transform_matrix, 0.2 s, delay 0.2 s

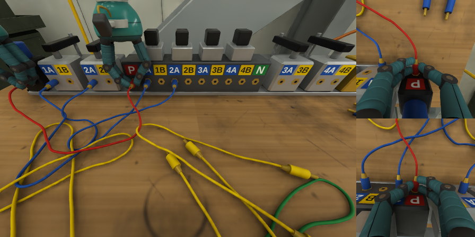R 488 117 57, -6 0 -100, -10 100 0, 5, tips 0 -12 145, 12 10 145, -12 11 146. L 486 399 55, -3 0 -100, 3 100 0, 6, tips 0 13 144, 12 -8 146, -12 -12 146. Base. Head 0 43. Camera 186 -1 204, 73 0 -68, 0 -100 0
right matrix: -0.993 -0.096 -0.065 0.488 -0.095 0.995 -0.004 0.117 0.065 0.002 -0.998 0.057; gripper: 0.005; thumb: 0.000 -0.012 0.145; index: 0.012 0.010 0.145; middle: -0.012 0.011 0.146
left matrix: -0.999 0.029 -0.028 0.486 0.029 1.000 0.005 0.399 0.028 0.004 -1.000 0.055; gripper: 0.006; thumb: 0.000 0.013 0.144; index: 0.012 -0.008 0.146; middle: -0.012 -0.012 0.146
base: 0.000 0.000 0.000
head: 0.001 0.751

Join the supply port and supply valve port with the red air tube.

right matrix: -0.995 -0.083 -0.057 0.491 -0.083 0.997 -0.001 0.117 0.057 0.003 -0.998 0.056; gripper: 0.000; thumb: 0.000 0.015 0.130; index: 0.012 -0.009 0.136; middle: -0.012 -0.009 0.136
left matrix: -0.999 0.029 -0.027 0.489 0.028 1.000 0.005 0.400 0.028 0.004 -1.000 0.053; gripper: 0.000; thumb: 0.000 -0.007 0.135; index: 0.012 0.008 0.138; middle: -0.012 0.005 0.139
base: 0.001 0.000 -0.001
head: 0.002 0.750
